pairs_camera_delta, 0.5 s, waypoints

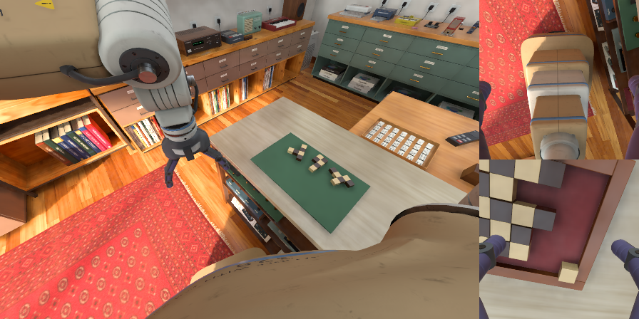R 655 240 452, 2 62 78, -70 -55 46, 101, tips 0 -59 146, 0 58 147. L -106 38 414, 1 62 79, 93 -29 21, 126, tips 0 75 146, 0 -74 147. Base. Camera 583, -1 -61 -79

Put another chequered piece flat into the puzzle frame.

R: position x=-105 y=-111 z=+86 rotation rx=-0.2 ry=-20.1 rz=-24.9 grip=+1 thumb thumb_x=+0 thumb_y=+0 thumb_z=+0 index index_x=+0 index_y=+1 index_z=+0 | L: position x=+0 y=+0 z=+0 | base forward=+0 left=+0 turn_left=+0.0
